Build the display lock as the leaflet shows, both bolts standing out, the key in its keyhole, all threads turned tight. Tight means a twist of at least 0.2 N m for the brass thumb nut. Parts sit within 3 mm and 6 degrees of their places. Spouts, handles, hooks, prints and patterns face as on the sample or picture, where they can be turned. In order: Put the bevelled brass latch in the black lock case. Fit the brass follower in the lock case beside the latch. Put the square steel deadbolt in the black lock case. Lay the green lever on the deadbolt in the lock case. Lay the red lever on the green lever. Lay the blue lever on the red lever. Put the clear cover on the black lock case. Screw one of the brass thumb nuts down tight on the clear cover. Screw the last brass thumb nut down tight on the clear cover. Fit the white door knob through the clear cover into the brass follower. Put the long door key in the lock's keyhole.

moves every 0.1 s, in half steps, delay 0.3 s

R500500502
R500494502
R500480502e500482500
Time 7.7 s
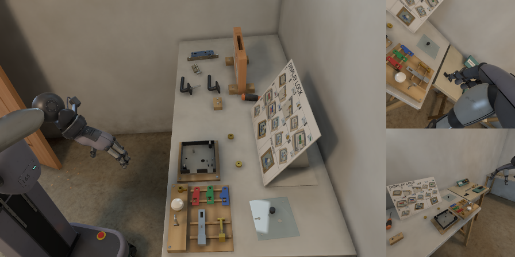C544 R430653386500600500597500477081t513490603i518589604m503590605r489590602e353612337

R500460502e500464500
R500442502e500448502
R498434504e500442502
R498436502e500442502
R500448502e500444500
R500468502e502458498
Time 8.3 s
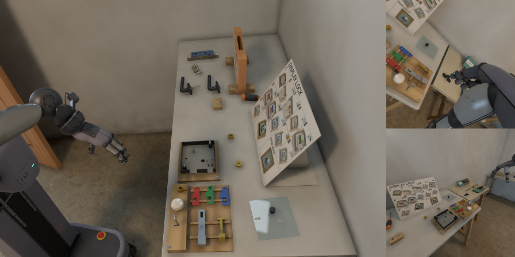C544 R430647386500600500597500477081t513490603i518589604m503590605r489590602e353606337

hold
hold
hold
hold
hold
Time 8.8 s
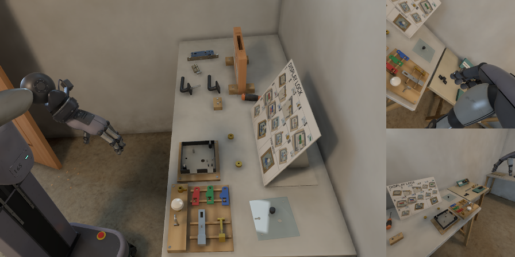C544 R430639386500600500597500477081t513490603i518589604m503590605r489590602e354598337

B504505502
B510513506
B518523511
B524533516
B530541520
B535548522
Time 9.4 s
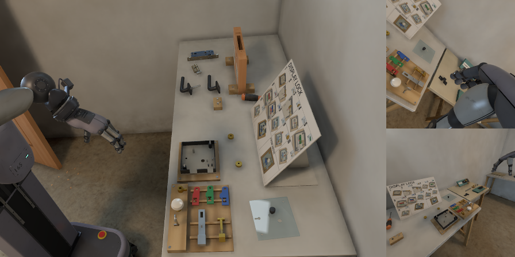C544 R432639389500600500598500478081t513490603i518589604m503590605r489590602e359598341

B538552524
B540555526
B541556527
B541556526
B539553525
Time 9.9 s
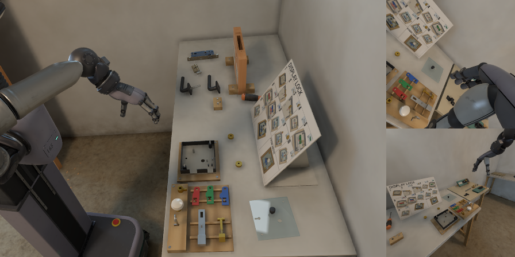C544 R456639417500600500599500485081t513490603i518589604m503590605r489590602e387598365

B535548523
B531542520
B525535516
B519526512
B512516508
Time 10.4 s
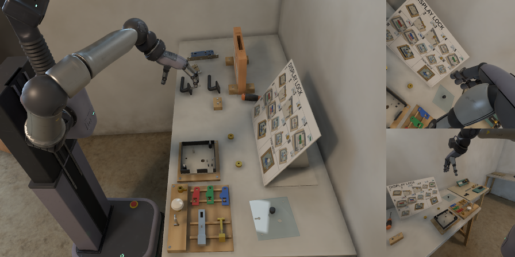C544 R480640452500600500600500494081t513490603i518589604m503590605r489590602e415598392

hold
hold
hold
hold
hold
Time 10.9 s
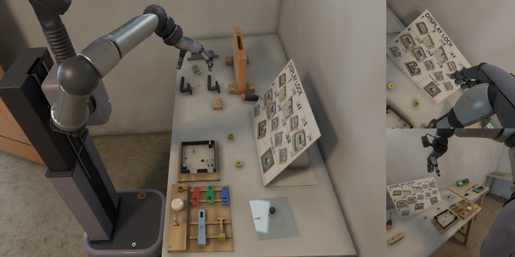C544 R488640465500600500600500497081t513490603i518589604m503590605r489590602e423598400

hold
hold
Ri501500500r500491501
Rm501500500r500464495
Ri502500500m502500500r502447473
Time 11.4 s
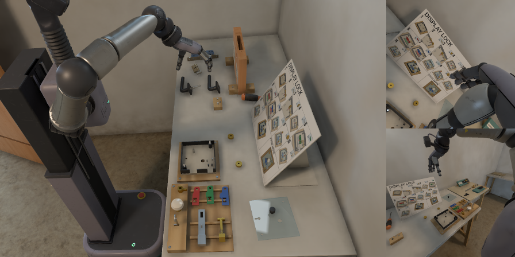C544 R488639464500600500600500497081t513490603i518589604m503590605r489590602e423598400

Rr502458456
hold
hold
Rr500499494
Rr500500496
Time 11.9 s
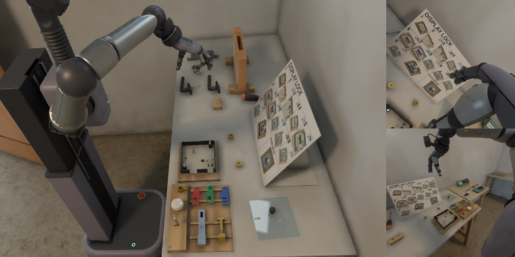C544 R488639464500600500600500497081t513490603i520589604m505590605r491534568e423598400

R502500500
R510504492504506501500
R526512480508514502500e518520484
R545526460513526505500e533538473
R565544436519540507500e547558460
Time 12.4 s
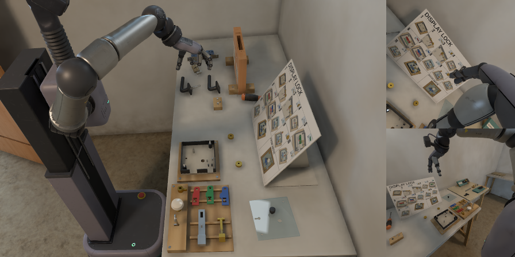C544 R488639464500600500600500497081t513489603i520589604m505590605r491534556e423599400

R582566409522554510500e554576449
R594590379524568512500e554594441
R594616352523580514500e549608436
R586642325519590515500e539622431
R569666303513598515500e527630431
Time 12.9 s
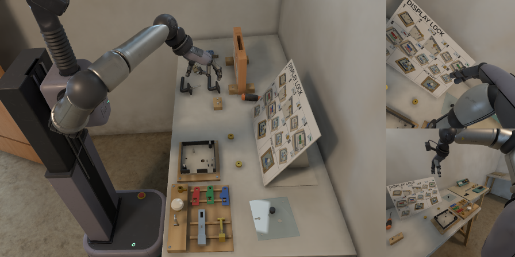C544 R498647453497599511597506475081t513489603i520589604m505590605r491534556e431610393

R544682286504604516500e512632433
R515690279496604516500e497626437
R485686282488600514500e485614445
R460670295482592514500e473604450
R444646317478580513500e469584459
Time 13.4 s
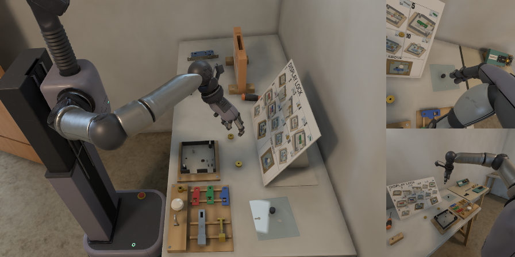C544 R513676417498597524562520424081t513489603i520589604m505590605r491534556e437634379

R439616347479564511500e471566468
R444584385482548508500e473548475
R460552428486530505500
R476524463
R489508487496506501500
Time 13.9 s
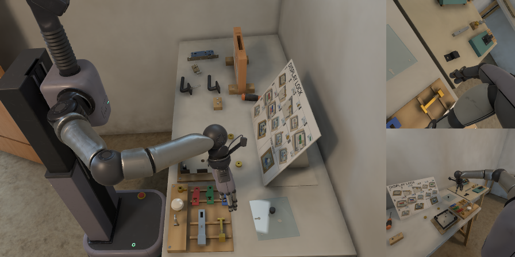C544 R506707380501599514509514401081t513489603i520589604m505590605r491534556e432651371

hold
hold
hold
hold
hold
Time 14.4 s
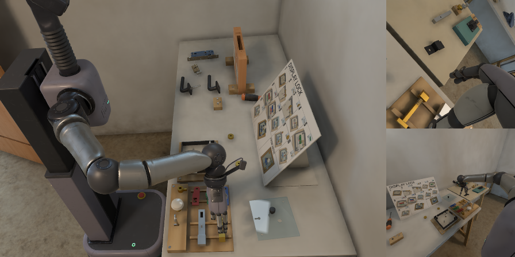C544 R502712372500600509499509400081t513489603i520589604m505590605r491534556e430653370

R499496504
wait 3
R497518503
R497542503
R497576505
R497596505500502500500
R497600505
R497592503
